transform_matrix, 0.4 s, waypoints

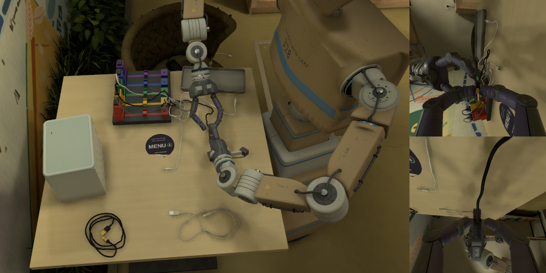R 405 31 112, 7 75 -66, -100 9 0, 22, tips 0 -20 146, 0 18 146. L 408 49 104, -9 -96 -26, 4 26 -97, 2, tips 0 10 130, 0 -9 131. Base. Camera 685 729 1124, -20 -53 -82, -94 34 1
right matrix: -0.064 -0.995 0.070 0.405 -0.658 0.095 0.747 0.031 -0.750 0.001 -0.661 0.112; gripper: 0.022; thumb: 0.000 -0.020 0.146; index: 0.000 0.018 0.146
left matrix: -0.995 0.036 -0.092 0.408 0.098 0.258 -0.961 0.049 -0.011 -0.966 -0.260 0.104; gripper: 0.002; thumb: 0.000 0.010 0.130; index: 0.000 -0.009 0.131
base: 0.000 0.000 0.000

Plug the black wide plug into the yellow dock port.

right matrix: -0.066 -0.995 0.075 0.408 -0.790 0.098 0.605 0.049 -0.609 -0.020 -0.793 0.109; gripper: 0.023; index: 0.000 0.019 0.146
left matrix: -0.995 0.037 -0.091 0.408 0.098 0.258 -0.961 0.050 -0.012 -0.966 -0.260 0.103; gripper: 0.000; thumb: 0.000 -0.010 0.112; index: 0.000 0.024 0.099
